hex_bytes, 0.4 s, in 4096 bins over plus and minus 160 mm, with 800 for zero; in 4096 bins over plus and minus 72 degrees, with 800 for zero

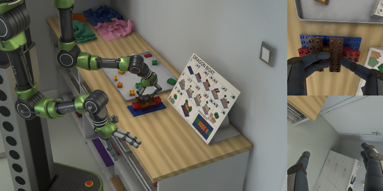R -71 1133 1282, 68 66 -31, 61 -75 -27, 126, tips 0 -75 146, 12 74 147, -12 74 147. L 29 1290 1878, 0 100 0, 93 0 37, 22, tips 0 20 128, 12 -19 130, -12 -19 129. Base. Camera 2106, 0 56 83, 100 0 0

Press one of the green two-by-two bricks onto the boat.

7FE7FF7FB8008008000008008008008008008008008008009478AB66B7FE80176FCAF80081581B8008008008007F080C800800800
